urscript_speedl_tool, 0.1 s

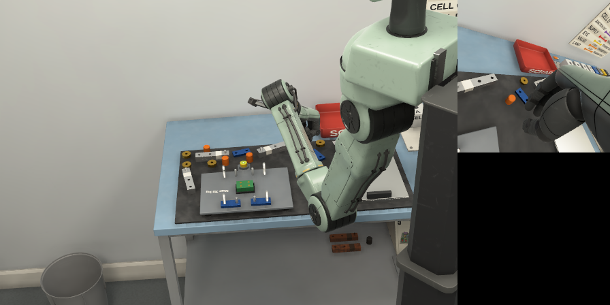R 123 1099 1574, 0 100 -1, 65 1 76, 15, tips 20 39 149, 31 73 150, 8 73 150, -13 49 80. Base. Camera 1222, -5 58 81, 100 8 0

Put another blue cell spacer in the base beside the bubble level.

speedl(in_tool([0.024, 0.234, 0.001, 0.01, 0.01, 0.75]), a=5)
rq_move(222)
set_thumb([0.000, 0.000, 0.000])
set_index([0.000, 0.000, 0.000])
set_middle([0.000, 0.000, 0.000])
set_ring([0.000, 0.000, 0.000])
set_base([0.000, 0.000, 0.00])
